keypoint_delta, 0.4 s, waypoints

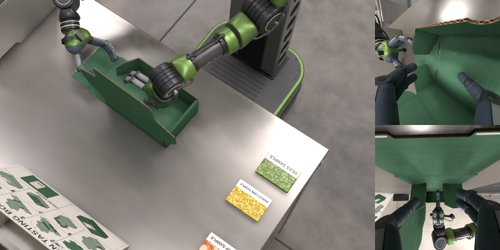R -275 1700 946, 69 47 -54, 59 6 81, 70, tips 0 -44 145, 12 42 147, -12 43 147. L -162 1689 857, -59 67 46, 53 74 -41, 79, tips 0 49 146, 12 -48 146, -12 -48 146. Base. Camera 1752, -1 92 40, 100 1 0

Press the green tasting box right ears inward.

R525508481497499496502499503t500499500i500500500m500500500 L503516499501503498496496502t500500500i500500500m500500500 B500500500
